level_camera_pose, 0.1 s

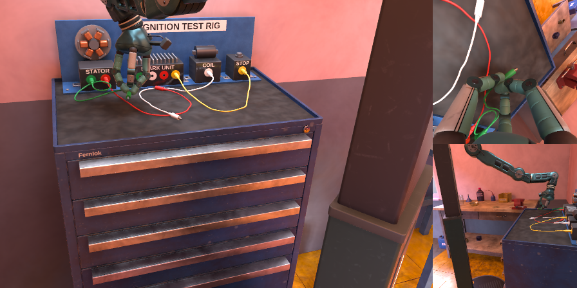R -204 392 1030, -6 90 -44, -77 -32 -55, 3, tips 0 -9 152, -10 -6 134, -8 4 149. Base. Camera 1418, 2 47 88, 100 -5 0
R449598508494590456423468445003t500500500i500500500m500500500 B500500500

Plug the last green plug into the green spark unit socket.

R448597511480589459413465466000t500506497i501500501m511494493
